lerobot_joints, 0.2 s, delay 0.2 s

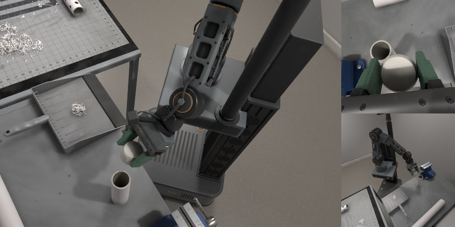R joints -83 8 120 -71 30 -84, 207 464 191, 54 53 -66, 70 -71 0, 56. Torso joints 522. Camera 152 778 906, -2 -53 -84, -97 -21 15
{"j1.pos": -82.9, "j2.pos": 7.8, "j3.pos": 119.8, "j4.pos": -71.4, "j5.pos": 29.7, "j6.pos": -83.7, "grip.pos": 59, "t1.pos": 522.0}

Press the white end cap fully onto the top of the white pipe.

{"j1.pos": -87.3, "j2.pos": 11.1, "j3.pos": 115.7, "j4.pos": -72.7, "j5.pos": 32.7, "j6.pos": -81.0, "grip.pos": 49, "t1.pos": 522.0}
